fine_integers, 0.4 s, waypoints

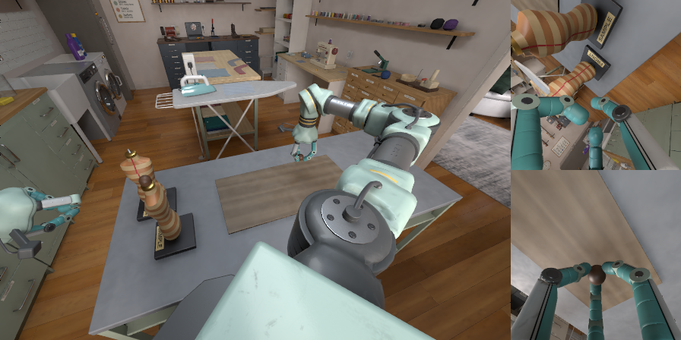R 223 -686 127, 0 0 -100, -30 -95 0, 20, tips 0 -17 146, 16 9 146, -16 9 147. L 562 -74 243, 24 -59 -77, -29 71 -64, 9, tips 0 0 147, 17 -9 108, -16 -10 108. Base. Head -59 42. Camera 68 -75 603, 38 -63 -67, -85 -52 0
22318,-68562,12674,31045,-4760,-41,2010,0,-1667,14627,1642,942,14612,-1611,918,14682,56163,-7424,24310,-5415,27856,-10099,937,0,-10,14685,1664,-944,10844,-1625,-951,10788,0,0,0,-10255,7351

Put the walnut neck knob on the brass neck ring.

33134,-57388,18217,31373,1406,-69,561,0,-677,14190,268,326,13925,-110,1,13809,56163,-7427,24262,-5428,27864,-10123,959,0,12,14698,1651,-976,10816,-1622,-948,10834,-9,-13,-3,-10249,7352
